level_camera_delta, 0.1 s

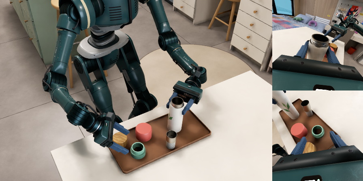R -48 857 703, 74 67 -1, 0 0 -100, 80. L 150 812 829, -54 12 -83, -84 0 55, 57. Camera 1754, -1 66 76, 100 1 0

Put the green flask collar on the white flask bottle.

R512514500500500500500 L500500500500500500490
